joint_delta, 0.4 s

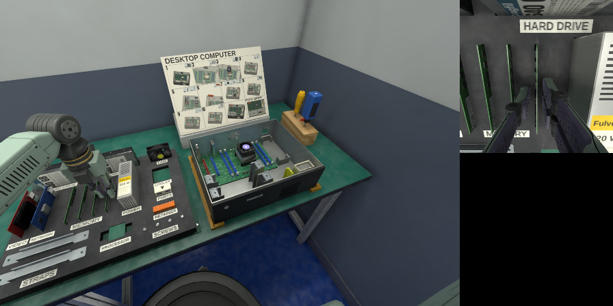R joints -76 97 86 100 83 93 -25, 687 221 20, -1 0 -100, 0 -100 0, 18. Torso joints 613. Base. Camera 233 -30 512, 67 -26 -69, -36 -93 0

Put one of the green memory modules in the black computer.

R500500500499500500501482 B500500500
